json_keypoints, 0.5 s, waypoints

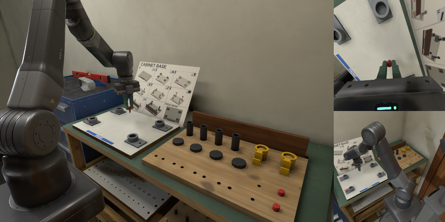R 528 178 98, 0 -1 -100, 94 -33 1, 13. Base. Camera -50 -575 443, 69 61 -37, 65 -76 -4
{"arm": {"points": [527.6, 178.6, 217.6, 512.5, 183.4, 97.5, 543.7, 172.5, 97.7]}, "base": [0.0, 0.0, 0.000]}

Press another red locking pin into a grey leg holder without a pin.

{"arm": {"points": [563.5, 346.2, 214.2, 553.8, 346.1, 94.2, 573.8, 345.7, 94.2]}, "base": [-0.1, 0.3, 0.000]}
